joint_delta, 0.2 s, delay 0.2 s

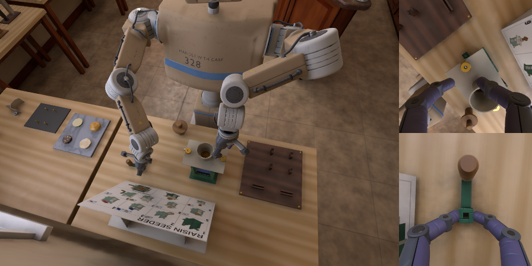R joints 89 -1 -129 52 -69 13 -36, 472 -230 6, 1 -26 -97, -100 -4 0, 16, tips 0 -16 145, 0 17 146. L joints 126 8 -121 95 -61 33 -37, 398 131 216, -1 0 -100, 84 -54 0, 32, tips 0 25 146, 0 -24 147. Torso joints 574. Base. Camera 706 143 913, -45 -15 -88, -25 97 -4

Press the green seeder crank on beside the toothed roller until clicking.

R521517517535490496507484t500516493i500474489 Lt500499500i500500500 B500500500
